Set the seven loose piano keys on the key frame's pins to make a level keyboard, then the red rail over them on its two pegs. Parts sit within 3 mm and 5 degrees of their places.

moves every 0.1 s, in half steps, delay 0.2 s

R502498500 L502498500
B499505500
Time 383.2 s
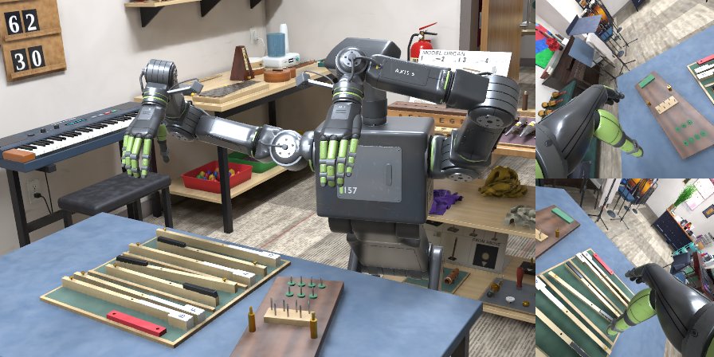C518 R421613636500600500467500406096t515488623i521606624m504606625r487607622l472604602e430608720 L522606584500600501533499594096t515512623i521394624m504394625r487393622l472396602e604575594

B496517501
B492532501
B488544502
B486551502
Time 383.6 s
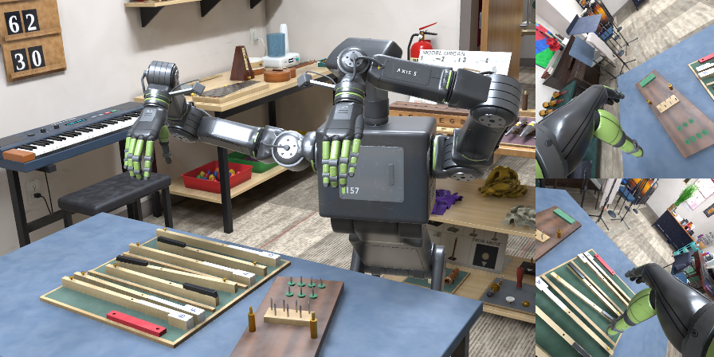C518 R427614635501600500467500406096t515488623i521606624m504606625r487607622l472604602e437607719 L528606583501600501533499594096t515512623i521394624m504394625r487393622l472396602e612575593

B486551503
B488545502
B491534501
B495519501
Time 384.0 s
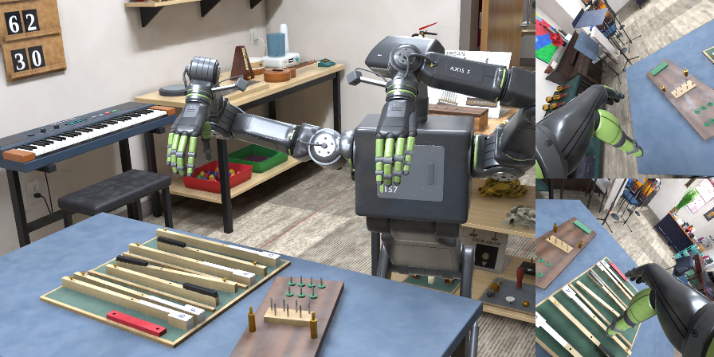C518 R450612632500600500468500405096t515488623i521606624m504606625r487607622l472604602e454607718 L551605581500600501532499595096t515512623i521394624m504394625r487393622l472396602e630575592

hold
hold
hold
hold
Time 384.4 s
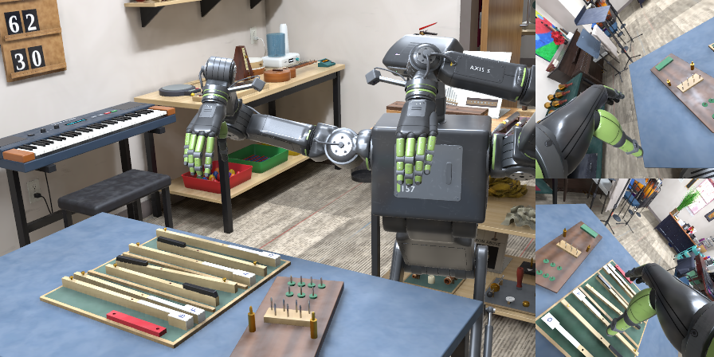C518 R457613632500600500468500405096t515488623i521606624m504606625r487607622l472604602e464608716 L558606581500600501532499595096t515512623i521394624m504394625r487393622l472396602e639575592

hold
hold
hold
hold
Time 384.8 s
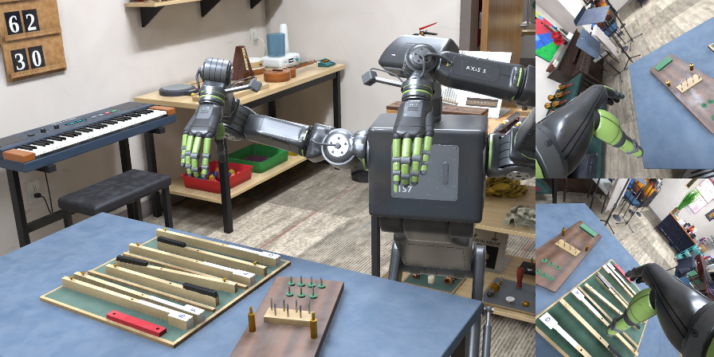C518 R456613632500600500468500405096t515488623i521606624m504606625r487607622l472604602e464608716 L557606581500600501532499595096t515512623i521394624m504394625r487393622l472396602e639575592

hold
hold
R504494500 L504494500
R504484500e500488500 L504486500e498486500
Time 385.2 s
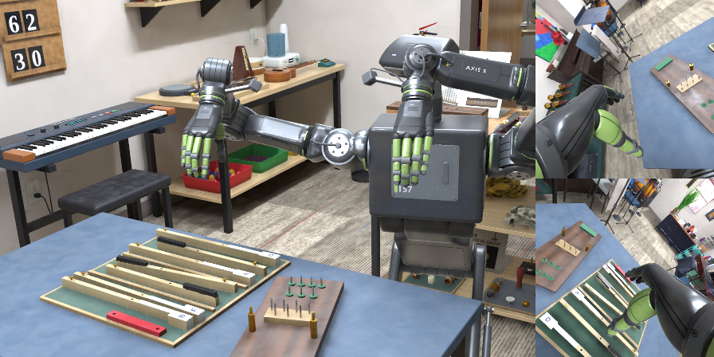C518 R456613632501600500468500405096t515488623i521606624m504606625r487607622l472604602e464608716 L557606581501600501532499595096t515512623i521394624m504394625r487393622l472396602e639575592

R502470500e498474500 L504472500e498472500
R502456500e500462500 L502458500e498460500
R502448498e502450500 L502448500e496456502
R502444500e504446502 L502446500e496454504
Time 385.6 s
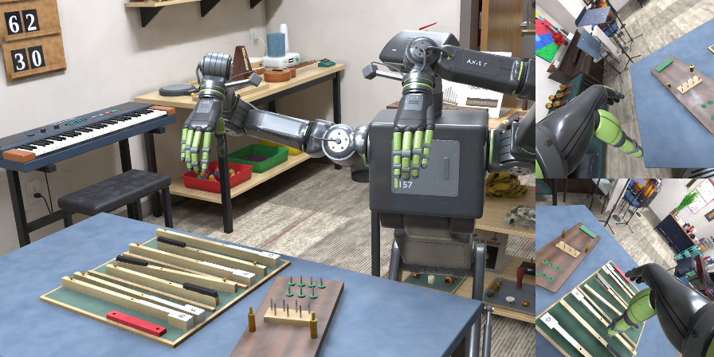C518 R456609632501600500468500405096t515488623i521606624m504606625r487607622l472604602e464604717 L557601581501600501532499595096t515512623i521394624m504394625r487393622l472396602e639572592

R502452500e502454502 L504454500e498456502
R504456500e498462500 L504458500e498458500
R504456500e498460500 L502456500e498456500
R502454500e500458500 L502454500e498456502
